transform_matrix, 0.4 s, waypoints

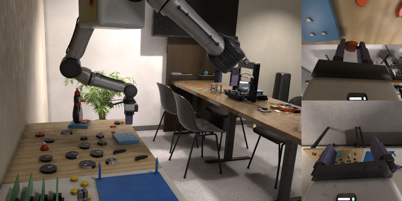R 536 -103 1135, 0 0 -100, 0 -100 0, 94. L 206 267 871, 0 0 -100, 36 93 0, 34. Base. Camera -377 -1110 1323, 45 87 -22, 89 -45 4
right matrix: 1.000 0.000 0.000 0.536 0.000 -1.000 0.000 -0.103 0.000 0.000 -1.000 1.135; gripper: 0.094
left matrix: -0.932 0.363 -0.003 0.206 0.363 0.932 0.000 0.267 0.003 -0.001 -1.000 0.871; gripper: 0.034
base: 0.000 0.000 0.000

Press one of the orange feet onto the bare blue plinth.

right matrix: 1.000 0.000 0.000 0.536 0.000 -1.000 0.000 -0.104 0.000 0.000 -1.000 1.136
left matrix: -0.469 0.883 -0.007 0.193 0.883 0.469 0.000 0.225 0.003 -0.006 -1.000 0.873; gripper: 0.001
